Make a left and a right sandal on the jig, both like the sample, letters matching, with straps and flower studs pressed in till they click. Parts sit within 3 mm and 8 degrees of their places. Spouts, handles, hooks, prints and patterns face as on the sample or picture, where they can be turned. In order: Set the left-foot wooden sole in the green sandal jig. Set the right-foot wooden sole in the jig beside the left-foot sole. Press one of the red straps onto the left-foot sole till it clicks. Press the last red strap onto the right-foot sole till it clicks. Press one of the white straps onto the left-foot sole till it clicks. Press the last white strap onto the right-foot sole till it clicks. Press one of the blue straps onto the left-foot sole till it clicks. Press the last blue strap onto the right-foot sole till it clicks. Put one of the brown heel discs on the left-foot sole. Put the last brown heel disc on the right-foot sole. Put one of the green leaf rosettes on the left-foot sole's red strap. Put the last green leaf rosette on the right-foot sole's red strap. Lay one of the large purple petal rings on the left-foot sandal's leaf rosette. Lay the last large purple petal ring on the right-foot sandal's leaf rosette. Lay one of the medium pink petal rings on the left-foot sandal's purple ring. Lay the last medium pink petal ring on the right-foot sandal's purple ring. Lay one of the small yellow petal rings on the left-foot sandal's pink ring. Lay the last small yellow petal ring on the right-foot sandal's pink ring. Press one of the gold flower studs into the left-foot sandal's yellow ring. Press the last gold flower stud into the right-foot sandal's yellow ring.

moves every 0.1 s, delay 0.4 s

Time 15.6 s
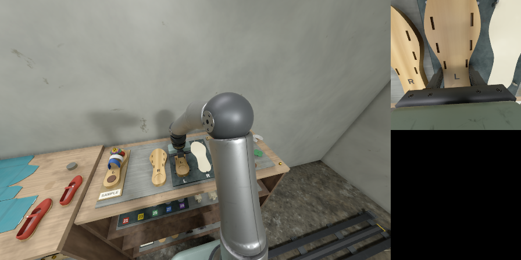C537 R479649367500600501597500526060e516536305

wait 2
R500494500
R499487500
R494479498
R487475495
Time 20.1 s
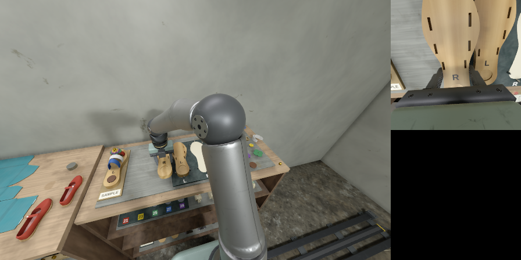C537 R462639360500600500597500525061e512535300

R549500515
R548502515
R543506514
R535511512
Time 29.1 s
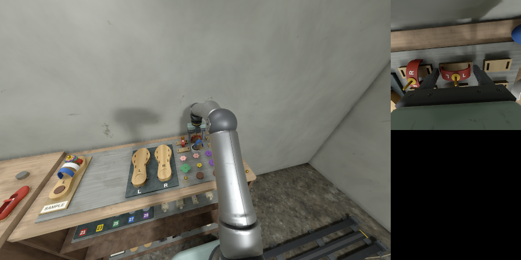C537 R502651419500600500597500525085e521561336

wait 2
R500494500
R500486500
R500476500
R499470500
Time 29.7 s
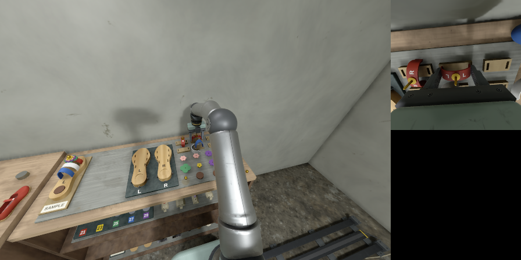C537 R502650419500600500597500525069e521561336

R496466498
R490467495
R478475489
R465483483
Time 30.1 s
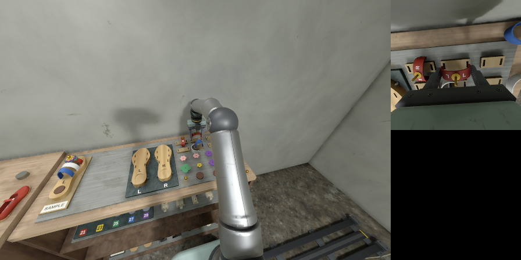C537 R502643419500600500597500525069e521559334

R457492479
R454498477
R453502476
R453503476
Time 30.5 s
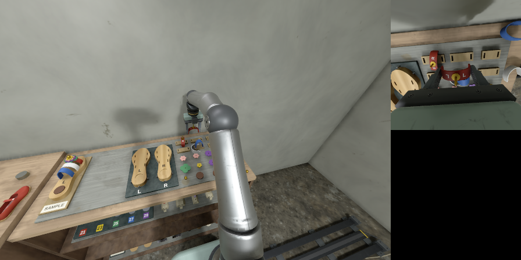C537 R495630415500600500597500525069e519555330

R453503476
R453503476
R453502476
R453503477
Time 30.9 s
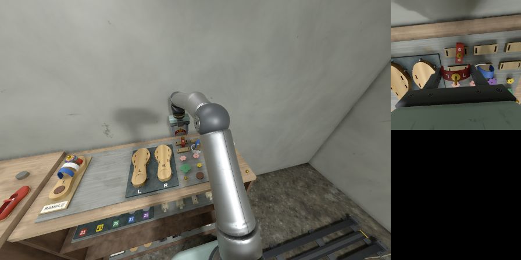C537 R474629405500600500597500525069e511551325

R453503477
R453503476
R453504476
R454507477
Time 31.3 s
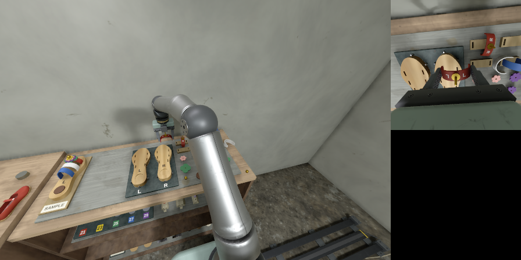C537 R454631394500600500597500525069e503551321

R460512480
R468516484
R481517491
R492516496
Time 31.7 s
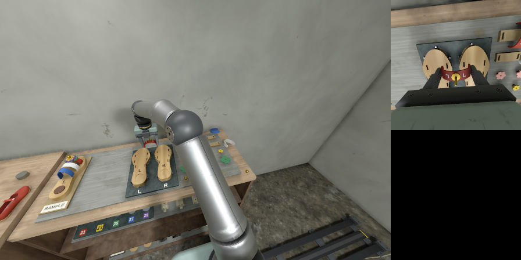C537 R433632384500600500597500525069e493553318

R498509499
hold
R500500500
R500500500
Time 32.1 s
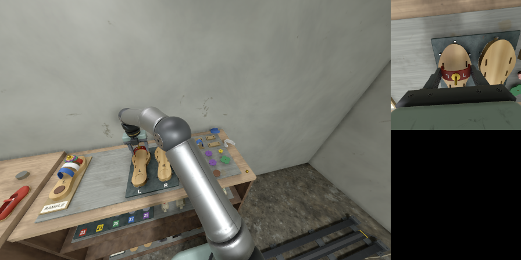C537 R421639378500600500597500525069e485558318

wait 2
R500503500
R500507500
R500510500
R500511500
R500511500e501504505
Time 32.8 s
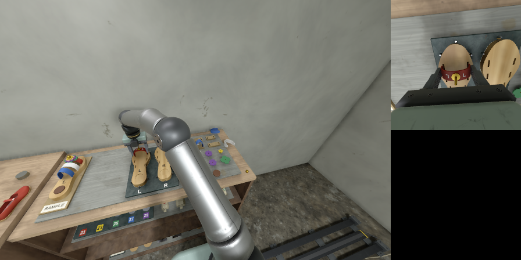C537 R421641378500600500597500525069e484558318

R500511500
R500511501500499500500
hold
hold
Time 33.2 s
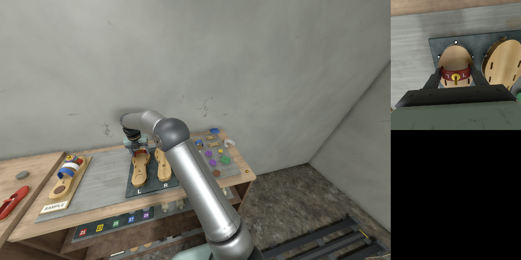C537 R421645378500600500597500525069e483559319

R500508500
R500505500
R500503500
R500500500
hold
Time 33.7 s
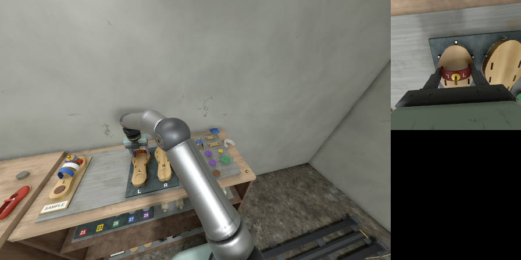C537 R420645378500600500597500526069e484560320

R500499500500500500514
hold
hold
hold
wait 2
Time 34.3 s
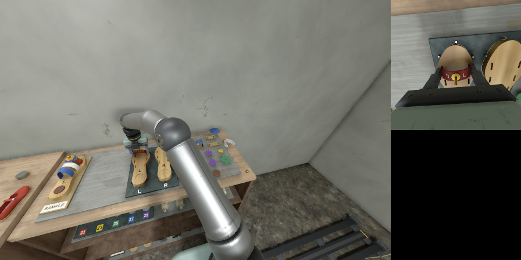C537 R421645378500600500597500526071e484559319

R500493500
R501484501
R505472503500497500500
R510465506500492500500
R520466512500486500500
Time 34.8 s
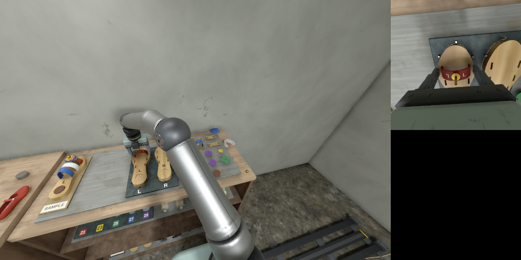C537 R421644378500600500597500526083e484559319

R530473518500479500500
R539485522500474500500
R543494524500470500500
R545500526500468500500
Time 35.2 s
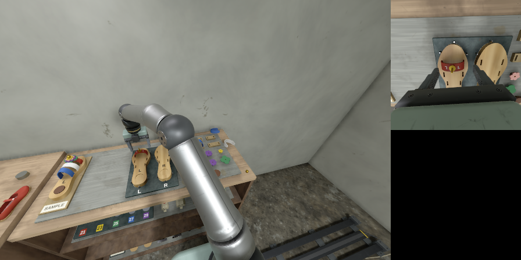C537 R424631380500600500594500534083e487556318

R545502527500468500500
R545503526500468500500
R545503526500468500500
R545503526500468500500
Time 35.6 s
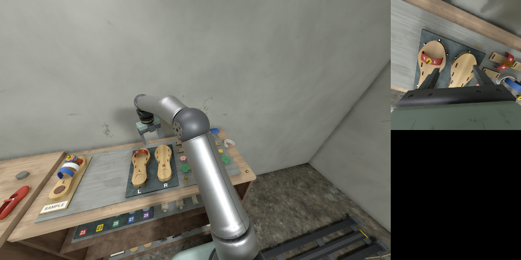C537 R441626390500600500572500569083e497553321

R544505526500469499500
R540510523500472500500
R535514520500476500500
R523515513500484500500
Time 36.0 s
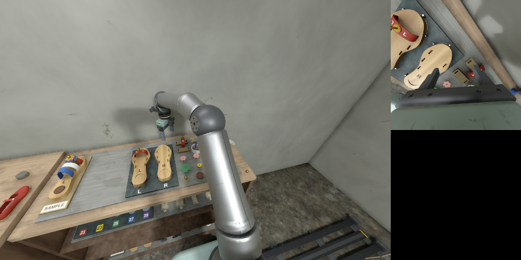C537 R461627401499600500532500595083e509553326

R510514506501492500500
R503509501
hold
hold
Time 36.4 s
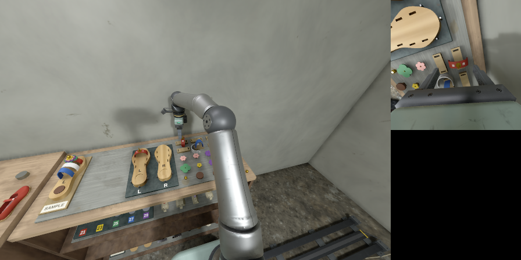C537 R478631411500600499493501600083e518557332

R499500500
hold
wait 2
R500506501
R499513501
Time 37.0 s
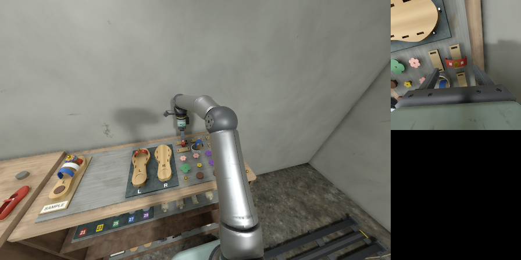C537 R479634412500600500489500599083e520558333

R499521500499499499500
R500525500
R500526501500500500500
R501523500
R500517500
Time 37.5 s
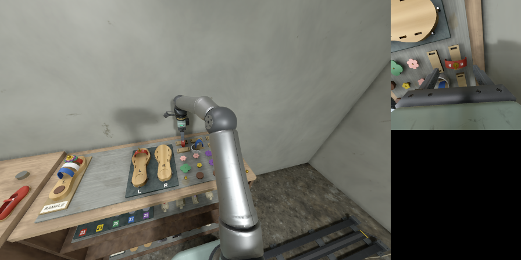C537 R479637412500600500489500599083e520558334

R500511500
R500505500
R500501500
R500500500500500500470
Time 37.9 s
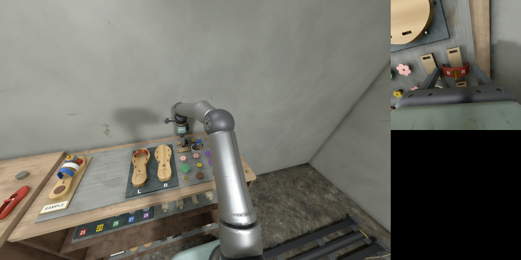C537 R479648412500600499488501599083e519562336

hold
hold
hold
hold
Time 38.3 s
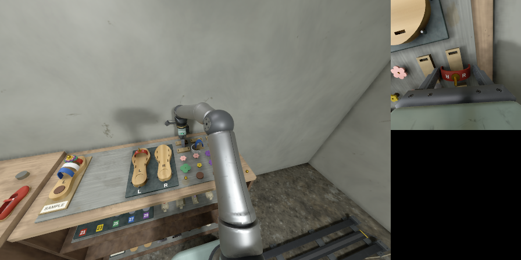C537 R479651412500600499488501599083e519563337

hold
R500493500
R500485500
R500477500
R499474499500502500500
R492475493500512500500
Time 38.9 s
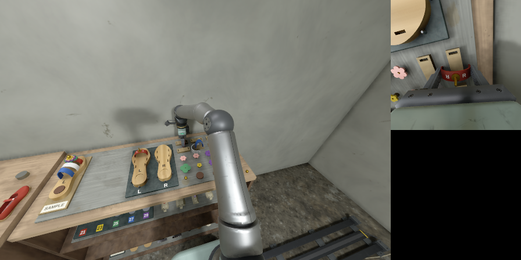C537 R479651412500600499488501599069e519563337

R484480485500522500500
R478487480500530500500
R476493478500535500500
R475497476499537500500
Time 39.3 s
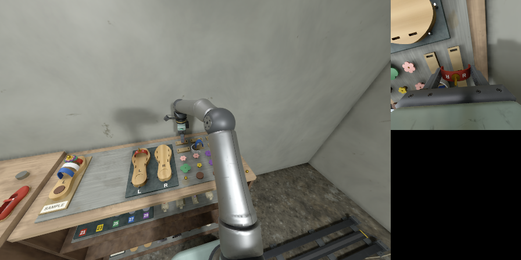C537 R478641412500600500492500600069e519560335

R474499476499538500500
R474501476500538500500
R475502476500537500500
R475504477500537500500e486493487
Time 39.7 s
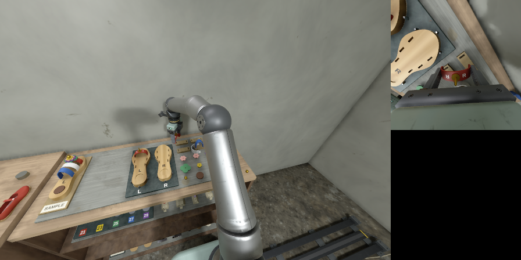C537 R469636403500600500538500592069e514554328

R476506478500536500500e487495489
R482510484500526500500
R490512490500515500500
R496509496500507501500
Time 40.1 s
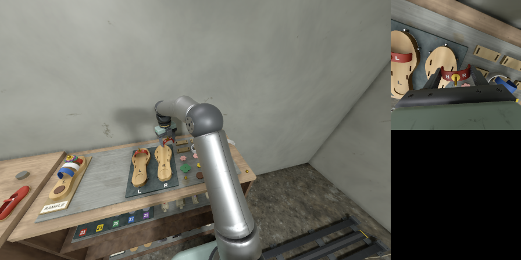C537 R457636392500600500582501557069e506550321

hold
R501500501500501500500
R500499501
hold
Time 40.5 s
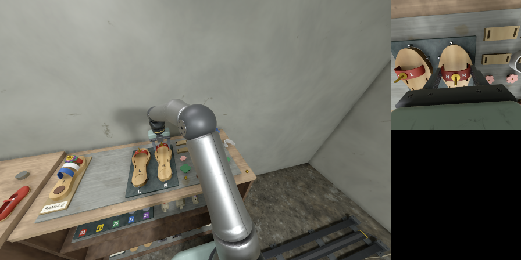C537 R451641386500600500597500526069e501549318

R500500500
hold
hold
R500503500
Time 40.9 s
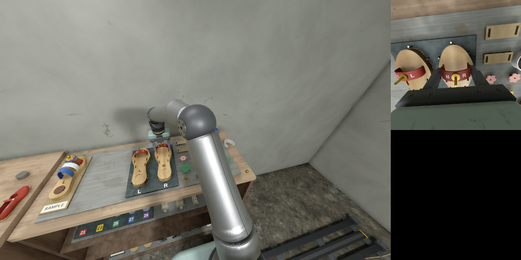C537 R451641386499600500597501525069e501549318

R500507500
R500510500
R500511500
R500511500
R500511500
hold
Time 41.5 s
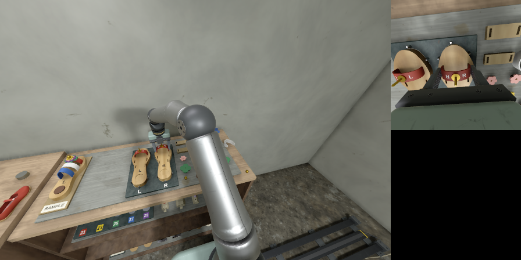C537 R451643386499600500597501525069e501549319

hold
R500514500
R500517500
R500519500
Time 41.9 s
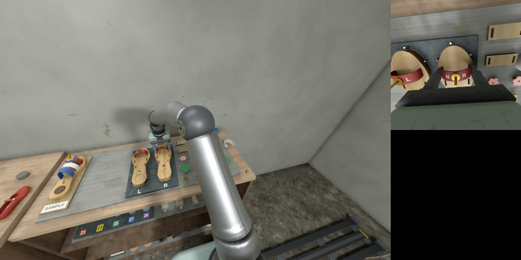C537 R450645386499600500597501525069e500550320

R500520500
R500521500
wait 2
R500516500
R500511500
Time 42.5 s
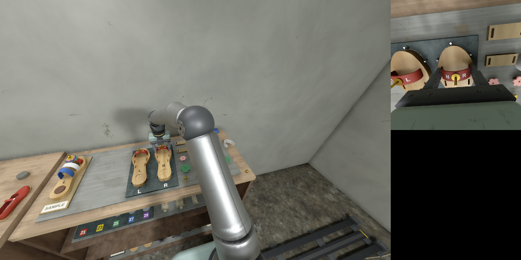C537 R450645387499600501597501525069e500550320

R500505500
R500501500
R500500500
R500500500500500500513
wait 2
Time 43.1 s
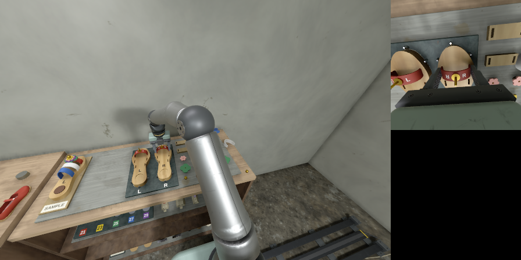C537 R450645386499600500597501525069e500550320

hold
hold
hold
R500492500
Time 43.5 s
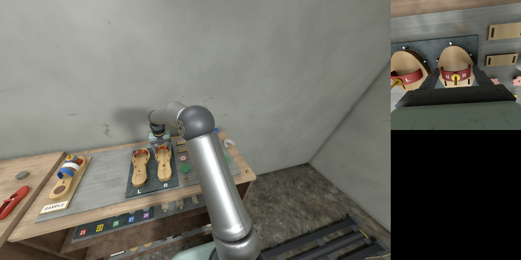C537 R451645386499600500597501525082e500550319

R501483500
R504471500500499500500
R510464502
R521464504499498501500
R531472507499498501500
R541485509499497502500
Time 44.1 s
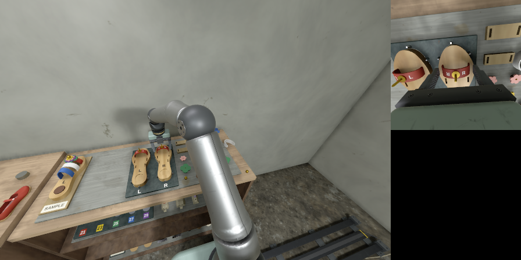C537 R451641386499600500597501525082e501549318

R548497510499496502497
R552503511499496502500
R551505511499497502500
R551507510499497502500
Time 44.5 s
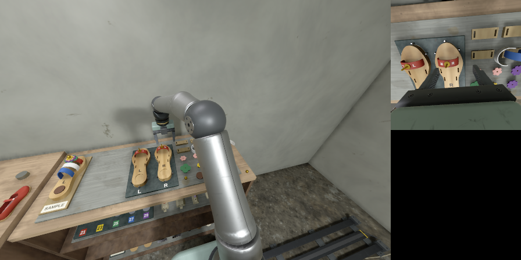C537 R459627388498600499596502527082e507544314

R551507511499496502500
R551506511499496502500
R551506511499496501500
R551506510499496501500
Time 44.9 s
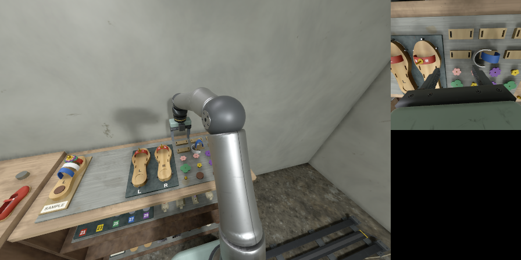C537 R481627392495600497594506533079e517541314

R551506510499497502500
R551507511499497502500
R551507511499496502500
R551506510499496502500
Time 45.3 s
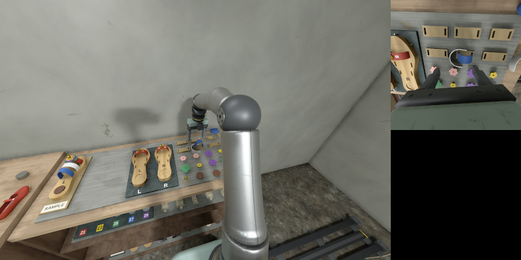C537 R504629397492600496592509538079e527542316

R551506510499496502500
R550509511499496502500
R548512511499497501500
R540518508499497501500
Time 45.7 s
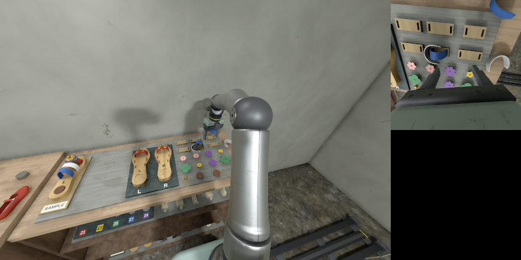C537 R526632402489599493589513543079e536545320

R530522506
R518522503500499500500
R507517501
R502510500500500500500
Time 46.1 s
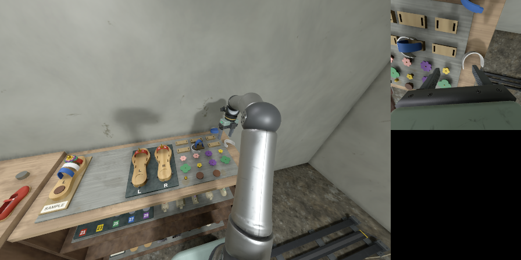C537 R548636406487599491586516548079e546551326

hold
hold
hold
hold
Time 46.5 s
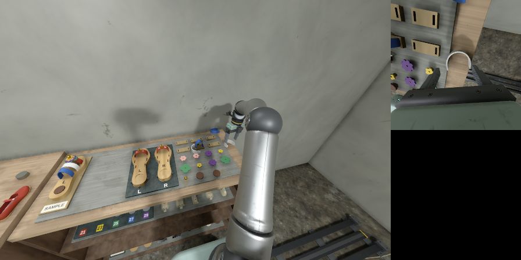C537 R557645408486599490585517550079e551557330

hold
R499506500
R499512500
R499516501
R500517500
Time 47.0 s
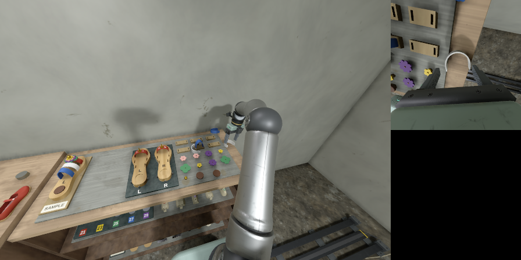C537 R557646408486599490585517550079e551557330

R500515500
R500510500
R500505500
hold
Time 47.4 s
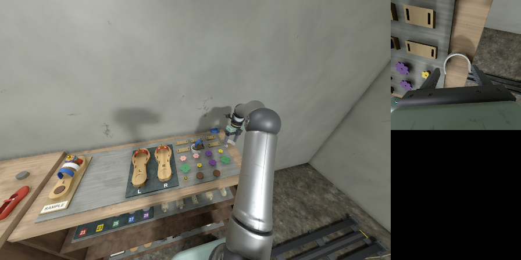C537 R557650408486599490585517550079e551558331

hold
R500500500500500500472
hold
hold
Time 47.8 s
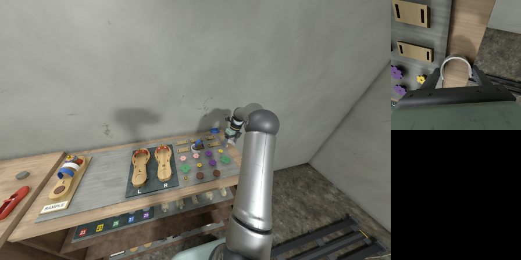C537 R557655408486599490585517550079e552560332

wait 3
R500494500
R500486500
R500477500
R499472499
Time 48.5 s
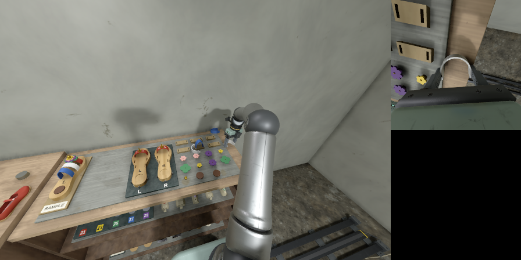C537 R557655408486599490585517550068e552560332

R495472496500501500500
R489475493
R477481485500502499500
R465487478501503498500
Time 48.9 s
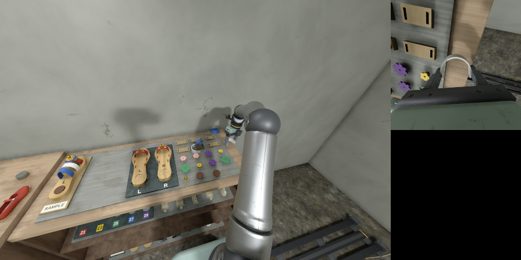C537 R557649408486599490585517550068e551558331

R459493474501503498500
R458497473500503498500
R457499472500503498500
R457500472501503498500
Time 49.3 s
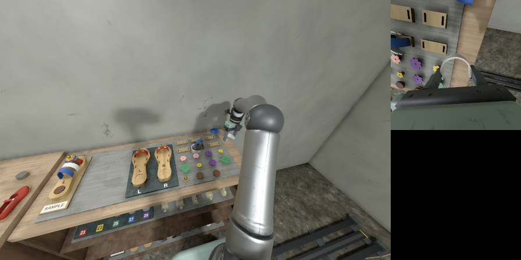C537 R552638404487599491586516548068e547551325

R457500472501503499500
R457500472500504499500
R457500472500504498500
R457500473501503498500
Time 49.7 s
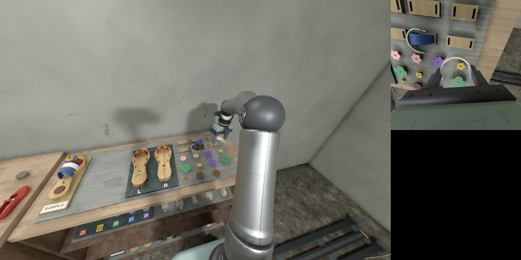C537 R533636393490599493589512544068e538541314

R457500473501503498500
R458500472501503498500
R458500472501503498500
R457499472501503498500
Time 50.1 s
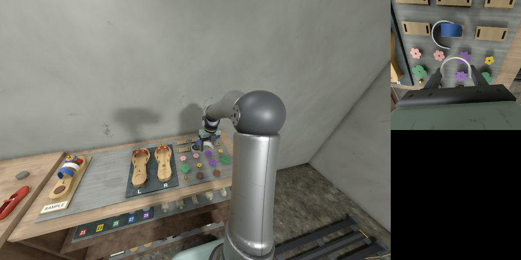C537 R514637380492600495592509539068e530535305

R457500472500503498500
R457500472500504499500
R457500473501504499500
R458501473501503498500
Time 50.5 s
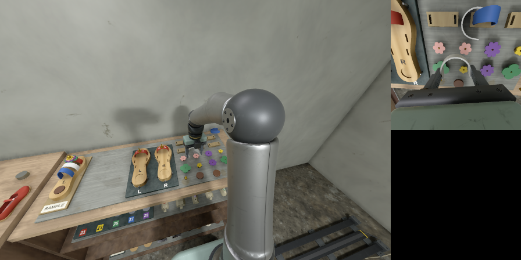C537 R495637368495600497594506535068e524531297

R461505474501503498500
R466509478501503499500
R477512485
R488512493
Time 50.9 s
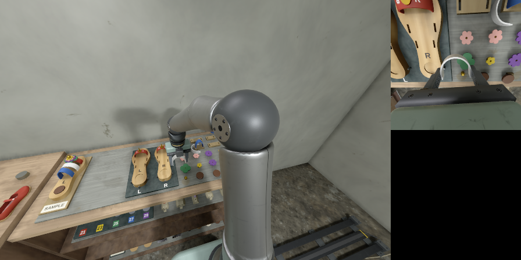C537 R476637356498600498596503529068e519530292

R496507498
hold
R500500500
hold
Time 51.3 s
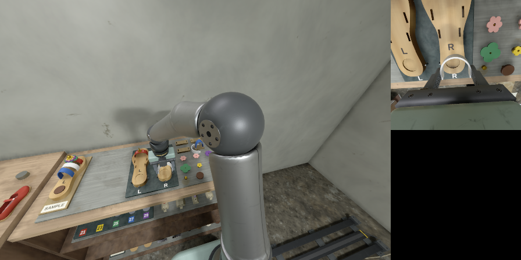C537 R462640346500600500597500526068e513531291

hold
hold
R501504500500501499500
R501507500
R500508500
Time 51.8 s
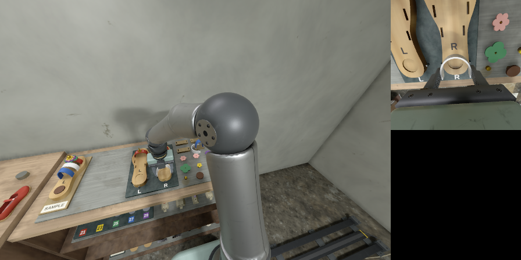C537 R461642346500600500597501526068e512531292

R500506500
R500503500
R500501500500500500513
hold
